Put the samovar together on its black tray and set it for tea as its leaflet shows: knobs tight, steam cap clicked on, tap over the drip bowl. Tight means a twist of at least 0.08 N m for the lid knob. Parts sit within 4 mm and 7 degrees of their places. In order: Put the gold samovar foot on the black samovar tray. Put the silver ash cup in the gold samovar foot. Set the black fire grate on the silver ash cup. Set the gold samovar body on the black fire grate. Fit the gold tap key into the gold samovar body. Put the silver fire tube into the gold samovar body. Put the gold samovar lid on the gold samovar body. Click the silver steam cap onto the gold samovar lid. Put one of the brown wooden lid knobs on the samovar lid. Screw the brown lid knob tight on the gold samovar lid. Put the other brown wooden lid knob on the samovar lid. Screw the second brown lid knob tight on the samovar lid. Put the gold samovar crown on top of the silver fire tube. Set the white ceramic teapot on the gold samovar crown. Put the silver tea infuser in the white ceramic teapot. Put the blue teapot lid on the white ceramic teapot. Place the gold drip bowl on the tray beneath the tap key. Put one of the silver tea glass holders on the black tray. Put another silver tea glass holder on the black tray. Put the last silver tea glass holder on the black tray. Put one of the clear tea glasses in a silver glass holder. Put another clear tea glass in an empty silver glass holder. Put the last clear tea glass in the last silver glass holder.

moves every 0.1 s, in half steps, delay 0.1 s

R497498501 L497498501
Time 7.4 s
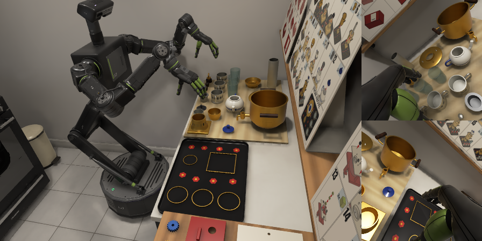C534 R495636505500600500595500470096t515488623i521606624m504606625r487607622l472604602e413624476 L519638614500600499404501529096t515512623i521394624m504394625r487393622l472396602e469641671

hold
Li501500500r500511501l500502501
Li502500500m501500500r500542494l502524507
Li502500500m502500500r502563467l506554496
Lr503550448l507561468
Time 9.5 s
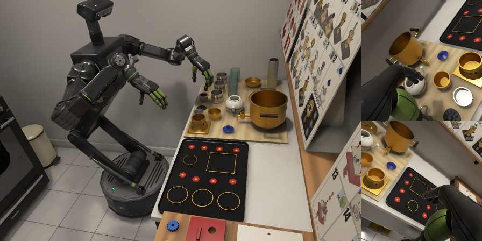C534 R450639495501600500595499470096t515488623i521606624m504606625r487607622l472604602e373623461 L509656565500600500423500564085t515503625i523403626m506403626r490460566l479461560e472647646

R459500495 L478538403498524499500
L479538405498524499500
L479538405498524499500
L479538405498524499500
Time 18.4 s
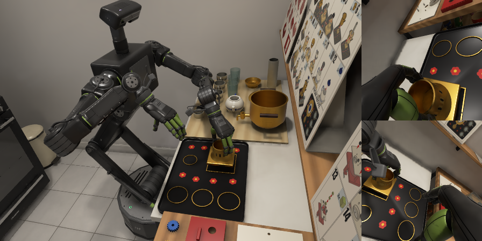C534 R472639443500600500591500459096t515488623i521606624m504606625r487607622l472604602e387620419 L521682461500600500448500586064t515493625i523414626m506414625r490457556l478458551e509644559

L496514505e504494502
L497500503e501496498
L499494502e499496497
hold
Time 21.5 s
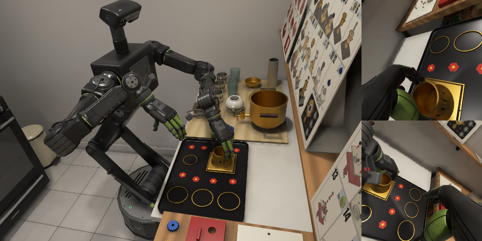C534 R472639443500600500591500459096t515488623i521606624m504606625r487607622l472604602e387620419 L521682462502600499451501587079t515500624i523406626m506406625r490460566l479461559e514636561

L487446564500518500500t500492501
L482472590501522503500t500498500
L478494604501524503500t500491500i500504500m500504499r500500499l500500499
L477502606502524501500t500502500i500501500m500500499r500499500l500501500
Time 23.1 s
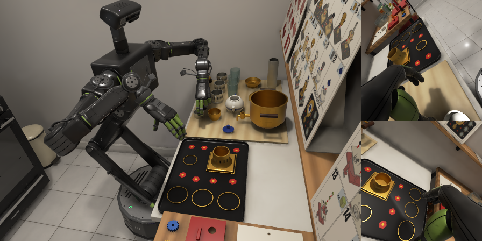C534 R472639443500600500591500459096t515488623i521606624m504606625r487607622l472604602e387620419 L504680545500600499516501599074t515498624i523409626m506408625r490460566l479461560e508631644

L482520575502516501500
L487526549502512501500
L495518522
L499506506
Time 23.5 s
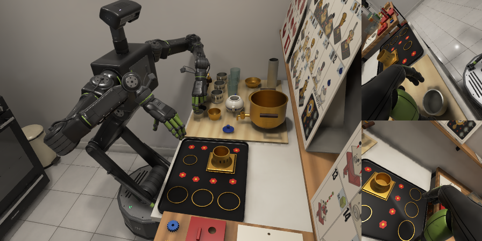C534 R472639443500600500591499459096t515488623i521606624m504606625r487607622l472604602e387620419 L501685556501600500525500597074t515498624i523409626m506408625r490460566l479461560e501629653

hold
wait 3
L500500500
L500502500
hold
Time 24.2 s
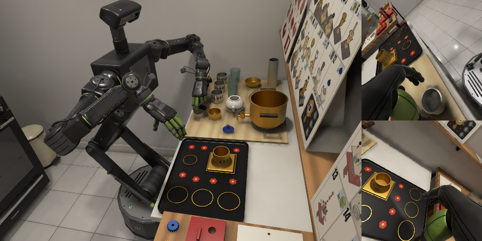C534 R472639443500600500591499459096t515488623i521606624m504606625r487607622l472604602e387620419 L502685556500600500525500597074t515498624i523409626m506408625r490460566l479461560e501629653

hold
hold
L498518499
L496538498e503510493
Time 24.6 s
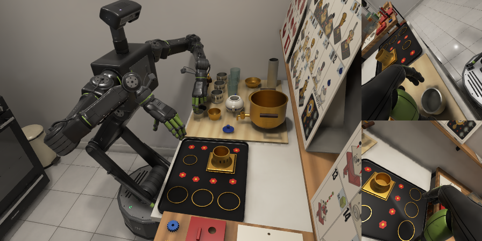C534 R472639443500600500591499459096t515488623i521606624m504606625r487607622l472604602e387620419 L502687556500600500525500597074t515498624i523409626m506408625r490460566l479461560e501630652

L498540499e502510495
L500530500e502506496
L499518502
hold
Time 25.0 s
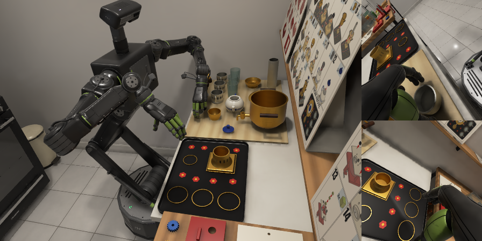C534 R472639443500600500591500459096t515488623i521606624m504606625r487607622l472604602e387620419 L501694556500600500525500597074t515498624i523409626m506408625r490460566l479461560e502632651

hold
Lt500493500i500503500m500505500
hold
L500498500t500493500i500504500m500505500
Lt500495500i500504500m500505500
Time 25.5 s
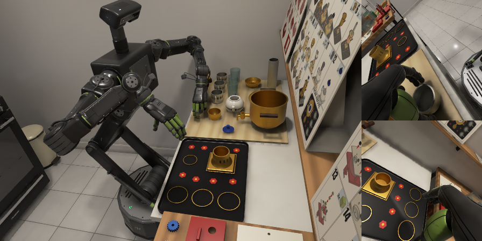C534 R472639443500600500591500459096t515488623i521606624m504606625r487607622l472604602e387620419 L501694556500600500525500597065t515492624i523412626m506413625r490460566l479461560e501632652

Lt500495500m500505500
Lt500496500i500504500m500505500
Lt500496500i500504500m500505500
Lt500501500i500504500m500501500
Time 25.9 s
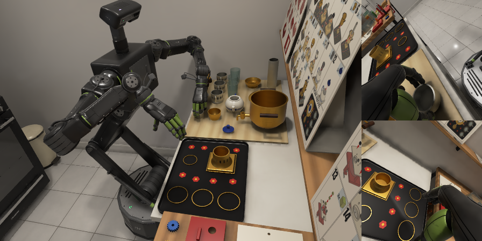C534 R472639443500600500591500459096t515488623i521606624m504606625r487607622l472604602e387620419 L501694556500600500525500597055t515487624i523416626m506418625r490460566l479461560e501632651

Li501504500
Li500505500m500499500
Li500505500
Lt500496500i500501500m500502500
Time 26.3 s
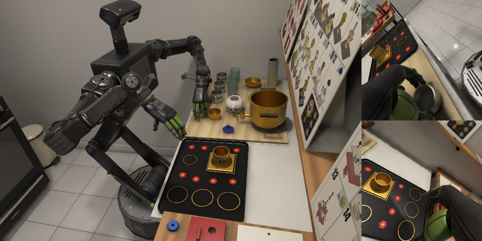C534 R472639443500600500591500459096t515488623i521606624m504606625r487607622l472604602e387620419 L501694556500600500525500597055t515489624i524420626m506418625r490460566l479461560e501632651

Lt500491500i500501500m500504500r500500498l500500498
Lt500486499i500503499m500506499r500500497
Li499505499l501500497
Lt501488499i499507499m500507499r500500497
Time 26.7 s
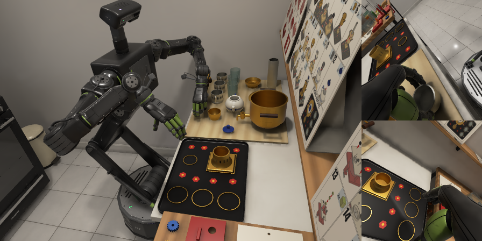C534 R472639443500600500591500459096t515488623i521606624m504606625r487607622l472604602e387620419 L501694556500600500525500597052t515486624i524420625m506419625r490460564l479461558e501632651

Lr500500497l501499497
Lr500500497
Lr500500497l500500498
L499494502r500500497l500500498
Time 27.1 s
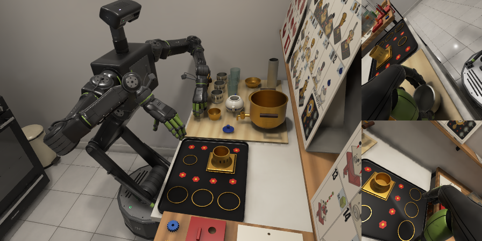C534 R472639443500600500591500459096t515488623i521606624m504606625r487607622l472604602e387620419 L501694556500600500525500597051t515487624i524421625m506420626r491460560l479460555e501632651

L500478500
L501456494r500499498l500499498
L506442468
L512440438
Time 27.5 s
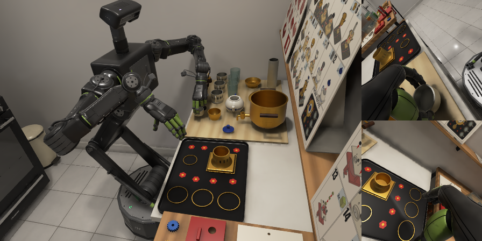C534 R472639443500600500591500459096t515488623i521606624m504606625r487607622l472604602e387620419 L502688554500600500525500597051t515487624i524421625m506420626r491460558l479459552e502630652

L519454412r499499499l500499499
L522470400
L523482394500498500500
L521484393r500499499e548506392
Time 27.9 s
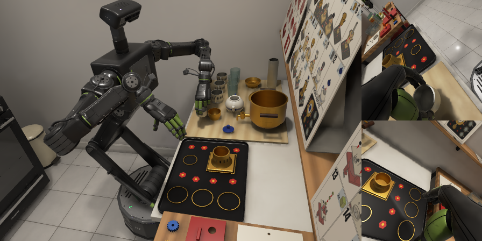C534 R472639443500600500591500459096t515488623i521606624m504606625r487607622l472604602e387620419 L506679532500600500524500597051t515487624i524421625m506420626r490459557l478458551e516633630

L521486393e539500393
L520486395e530498393
L522486396
L522486396
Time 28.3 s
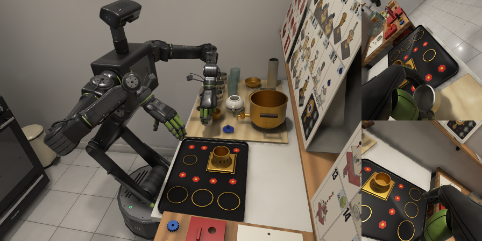C534 R472639443500600500591500459096t515488623i521606624m504606625r487607622l472604602e387620419 L511677509499600501524499597051t515487624i524421625m506420626r490458556l478458551e523633606

L523486394
L522488396498500499500
L523486394
L525486395
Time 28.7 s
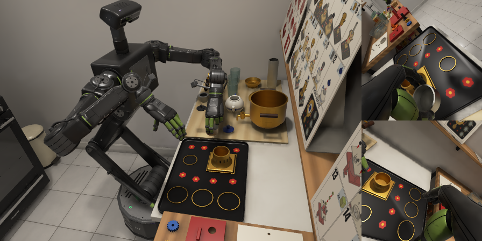C534 R472639443500600500591500459096t515488623i521606624m504606625r487607622l472604602e387620419 L515674488499600501524499597051t515487624i524421625m506420626r490458556l478458551e523633589

L524488397
L522490400e464482394
L518500420e464484409
L513510447e469490436
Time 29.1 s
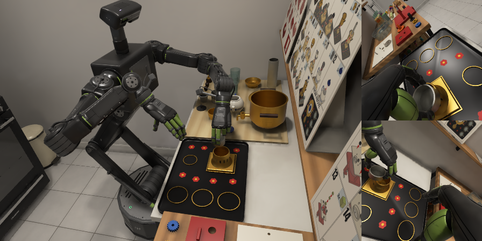C534 R472639443500600500591500459096t515488623i521606624m504606625r487607622l472604602e387620419 L520673464499600501524499597051t515487624i524421625m506420626r490458556l478458551e515629561

L509510475e482496466
Le494498489
hold
hold
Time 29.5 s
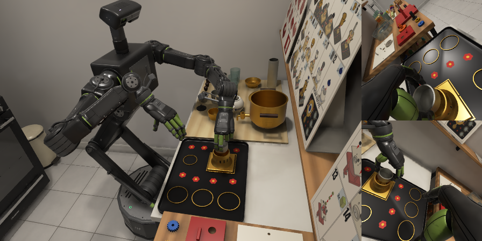C534 R472639443500600500591500459096t515488623i521606624m504606625r487607622l472604602e387620419 L521674461499600500524500597051t515487624i524421625m506420626r490458556l478458551e513628557

hold
hold
L498504504
L498514504e499498502
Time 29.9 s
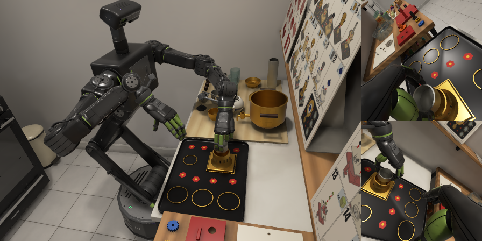C534 R472639443500600500591500459096t515488623i521606624m504606625r487607622l472604602e387620419 L521675461500600500524500597051t515487624i524421625m506420626r490458556l478458551e513629557

L498524504e499496502
L498528504
L498526504500498500500
L499518502
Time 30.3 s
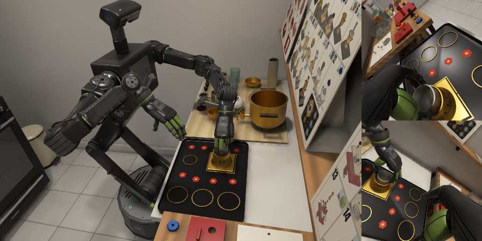C534 R472639443500600500591500459096t515488623i521606624m504606625r487607622l472604602e387620419 L521681461500600500523500597051t515487624i524421625m506420626r490458556l478458551e513630557

hold
hold
hold
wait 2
L498496505
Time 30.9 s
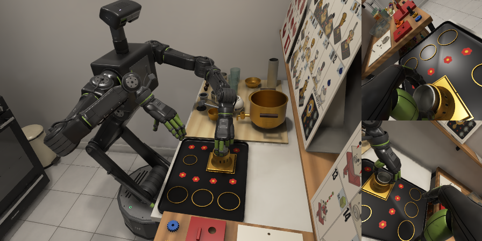C534 R472639443500600500591500459096t515488623i521606624m504606625r487607622l472604602e387620419 L521682461500600500523500597051t515487624i524421625m506420626r490458556l478458551e513630557

hold
hold
hold
Lt501494500i500503500m500503500
Lt500499500i500501500m500501500
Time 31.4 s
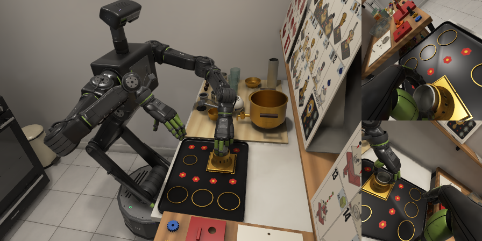C534 R472639443500600500591500459096t515488623i521606624m504606625r487607622l472604602e387620419 L521682461500600500523500597051t515487624i524421625m506420626r490458556l478458551e513630557

Lt500502500i500498500m500498500
Lt500504500i500496500m500496500
Lt500507500i500492500m500492500r500501502l500501501
Lt500505500m500494500r500503503l500502504
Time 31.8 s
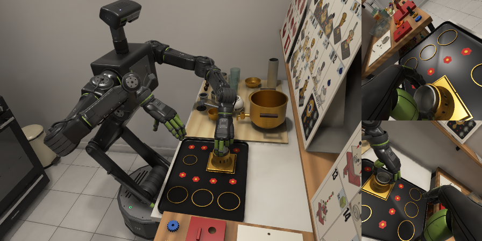C534 R472639443500600500591500459096t515488623i521606624m504606625r487607622l472604602e387620419 L521682461500600500523500597058t515490625i524418625m506417626r490458556l478458551e513630557

Lr500501506l500501503
Li500499500r500500504l501501505
Lr500501503
Lr500500502l501501504
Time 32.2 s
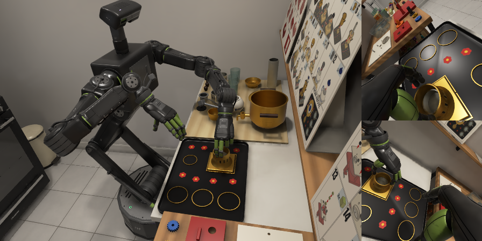C534 R472639443500600500591500459096t515488623i521606624m504606625r487607622l472604602e387620419 L521682461500600500523500597067t515494625i524412625m506412626r490460562l479460556e513630557

Lr500499503l500500502
Lr500500502l500500502
Lr500500502
L498488504
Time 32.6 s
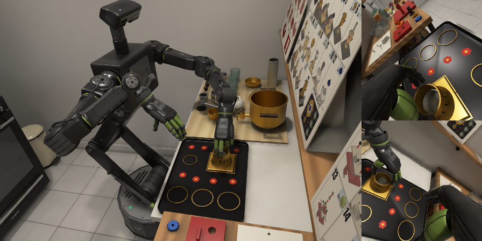C534 R472639443500600500591500459096t515488623i521606624m504606625r487607622l472604602e387620419 L521682461500600500523500597067t515494625i524412626m506412626r490460565l479461559e513630557

L498468505
L496454524498504499500t500488500i500512500m500512500
L493454556500506500500
L490466585500506500500t500489500i500511500m500512500
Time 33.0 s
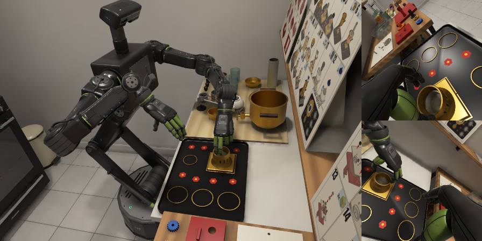C534 R472639443500600500591500459096t515488623i521606624m504606625r487607622l472604602e387620419 L520675464500600500525500597055t515488625i524419626m506418626r490460566l479461560e517627564

L487484599500506500500t500490500i500513500m500513500e536494597
L486498605500508500500t500491500i500506500m500506500e529498603
L483504606502508501500t500492500i500506500m500507499e520500597
L483508606502508501500t500498499i499504499m500504499
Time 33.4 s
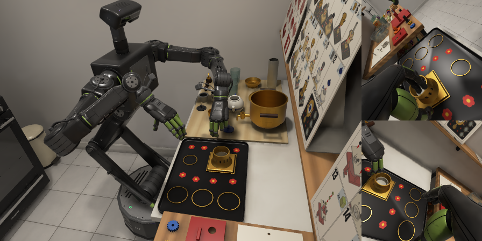C534 R472639443500600500591500459096t515488623i521606624m504606625r487607622l472604602e387620419 L518673485501600499530500596030t515476625i524431626m506431626r490460566l479461560e523626586

L484508605501508503500t500495498i499507499m500506498r500500498l500500498
L485508607501506503500t500498500i500502500m500501500r500500501l500501500
L485506607500506500500t500494499i500501499m500501499r500500499l500500499
L486506605500508500500t499500501i500498501m500498501r500500501l500500501
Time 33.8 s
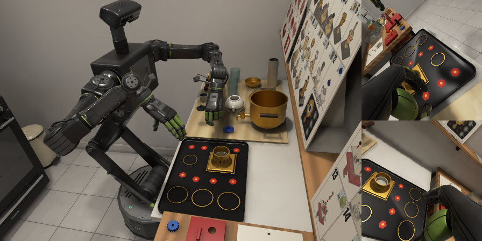C534 R472639443500600500591500459096t515488623i521606624m504606625r487607622l472604602e387620419 L515675508501600500534500594021t516472624i523436625m506436625r490460565l479461559e523628608

L486508605502508501500e479500596
L485508607501508503500i500499501e473494595
L483506606501508503500t500501500
L484506605502508501500
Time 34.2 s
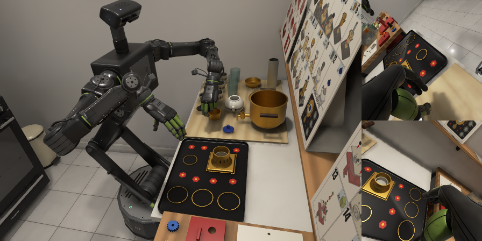C534 R472639443500600500591500459096t515488623i521606624m504606625r487607622l472604602e387620419 L512676530501600499539500592023t515472624i523434626m506434625r490460566l478461560e518628629

L485506603500508500500
L486508605499508502500
L485508607501508503500
L484508605502506501500
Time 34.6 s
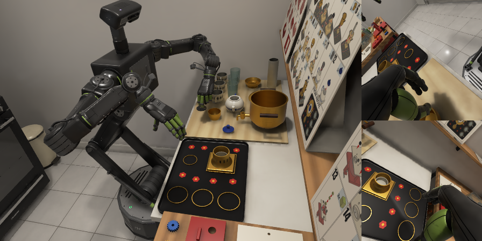C534 R472639443500600500591500459096t515488623i521606624m504606625r487607622l472604602e387620419 L509678552501600499544501590023t515472624i523435626m506434625r490460566l478461560e505626649

L484508600500506500500
L487514588500506500500
L492524562502506501500
L493524534
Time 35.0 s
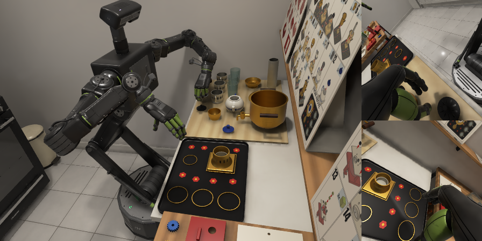C534 R472639443501600500591499459096t515488623i521606624m504606625r487607622l472604602e387620419 L507681572501600499548500588023t515472624i523435626m506434625r490460566l478461560e492623661

hold
L499502502
L500498500500500500500
L500498500
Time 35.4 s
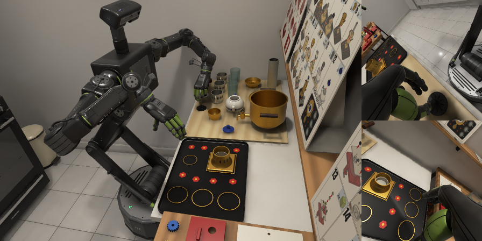C534 R472639443500600500591500459096t515488623i521606624m504606625r487607622l472604602e387620419 L506683575500600500549500587023t515472624i523435626m506434625r490460566l478461560e491622662

hold
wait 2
L501500498
hold
hold
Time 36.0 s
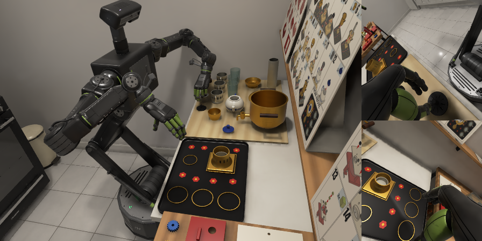C534 R472639443500600500591499459096t515488623i521606624m504606625r487607622l472604602e387620419 L506684575500600500549500587023t515472624i523435626m506434625r490460566l478461560e492623662

hold
L500514500
L500530500500498500500
L499542502
L499544502
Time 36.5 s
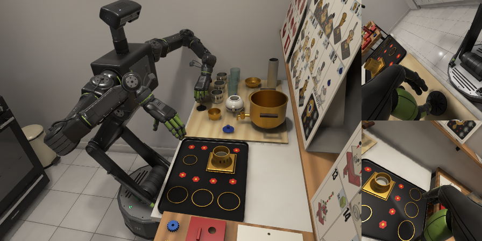C534 R472639443500600500591499459096t515488623i521606624m504606625r487607622l472604602e387620419 L506688575500600500548500588023t515472624i523435626m506434625r490460566l478461560e492624661

L499536502502500501500
L500524500
L498512499
hold
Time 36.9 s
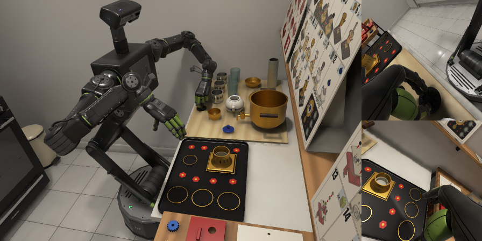C534 R472639443500600500591500459096t515488623i521606624m504606625r487607622l472604602e387620419 L507695575500600501548499588023t515472624i523435626m506434625r490460566l478461560e493626660

hold
Lt500495500i500507500m500505500
hold
Li500507499m500505500
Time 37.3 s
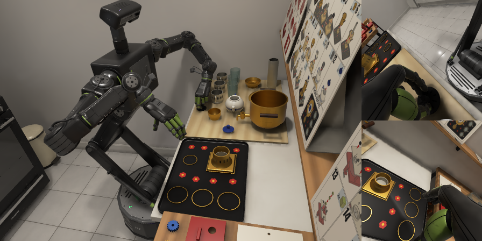C534 R472639443500600500591499459096t515488623i521606624m504606625r487607622l472604602e387620419 L506695575500600501548499588018t515470624i523438626m506437626r490460566l478461560e493626660

Lt500496500i500507499m500505500
Lt500496500i500506500m500505500
Lt500496500m500506500
Lt500501500m500506500
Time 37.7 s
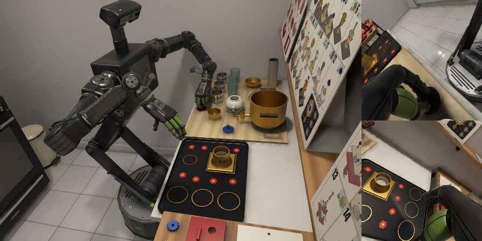C534 R472639443500600500591499459096t515488623i521606624m504606625r487607622l472604602e387620419 L506695575500600501548499588007t515466624i524445626m506442626r490460566l478461560e493626660

L500498500t500498499i500503499m500501499
Lt501492497i499504498m500502497r500500499l501500499
Lt501487496i499505498m500503497r500500497l501500497
Lt501489497
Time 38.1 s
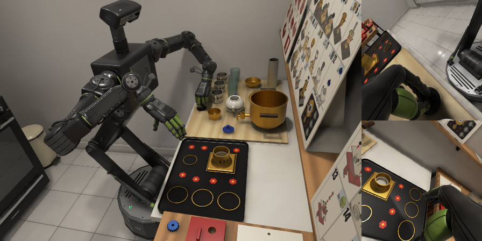C534 R472639443500600500591500459096t515488623i521606624m504606625r487607622l472604602e387620419 L506695575500600501548499588004t515465624i524447625m506444625r490460565l479461559e493626660

Lr500500497l501500497
Lm499505498r500500497l501500497
hold
Lr500500497l500500498
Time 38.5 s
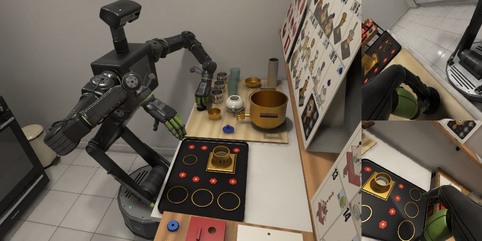C534 R472639443500600500591499459096t515488623i521606624m504606625r487607622l472604602e387620419 L506695575500600501548499588003t515464624i524447625m506444625r490460562l479461556e493626660

L500494500r500500497l500500498
L500476500
L501454498500498500500
L502430486500496500500r499499499l500499499
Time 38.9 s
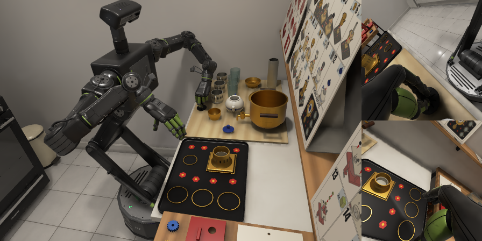C534 R472639443500600500591500459096t515488623i521606624m504606625r487607622l472604602e387620419 L507692575500600501548499588003t515463624i524448625m506444625r491460558l479461553e493625661

L503416469500494500500e515482491
L507424440500494500500t501490497i499505498m500506498l500499499
L511446415500494500500t501489496i498506497m500506497r500499499l500499499
L514472399500494500500t501488496m500507497
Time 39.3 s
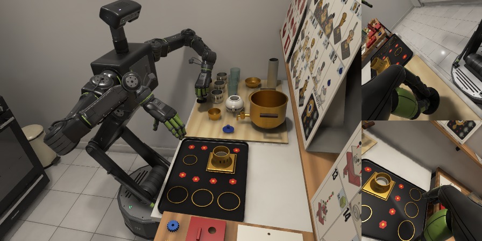C534 R472639443501600500591499459096t515488623i521606624m504606625r487607622l472604602e387620419 L507678568500600500545500589002t515463624i524448625m506444625r490460558l479460552e497623658

L516488391500494500500i498505498r500499499l500499499
L514496390500494500500m500508496r500498499e568514406
L513498392498492499500e559508402
L514498395499492497500e549506404
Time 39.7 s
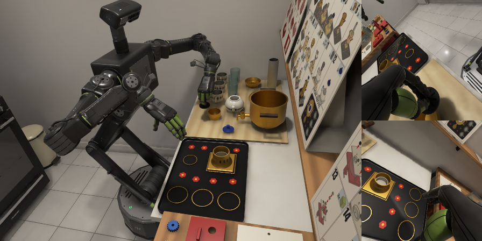C534 R473639443500600500591500459096t515488623i521606624m504606625r487607622l472604602e387620419 L511674542499600501540499591002t515462624i523448625m506444625r490458556l478458551e515627634

L512500394499494497500e542506401
L513498392498494499500e535502397
L515500393498494499500
L515498393498494499500
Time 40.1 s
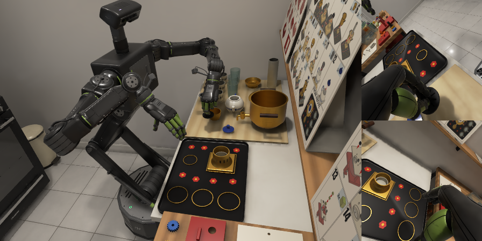C534 R472639443500600500591500459096t515488623i521606624m504606625r487607622l472604602e387620419 L514674519499600501536499593002t515462624i523448625m506444625r490457556l478458551e523627612

L515498393498492499500
L515498393499492497500
L515500393499494497500
L515500393497494497500
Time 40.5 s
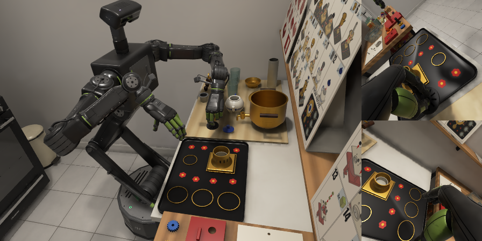C534 R472639443500600500591500459096t515488623i521606624m504606625r487607622l472604602e387620419 L517674495499600501531499595002t515462624i523448625m506444625r490457556l478458551e524628589

L517498394496494498500e481492395
L517498394498492499500t499489496
L515502397
L512512420499494497500
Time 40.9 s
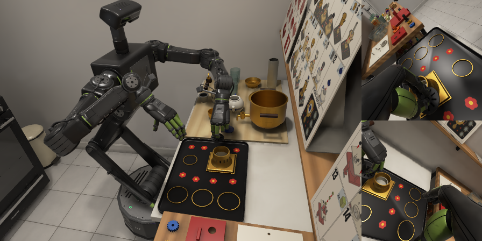C534 R472639443500600500591500459096t515488623i521606624m504606625r487607622l472604602e387620419 L520675471499600501527499596002t515462624i523448625m506444625r490457556l478458551e517627565

L509518445
L507512475496498498500
hold
hold
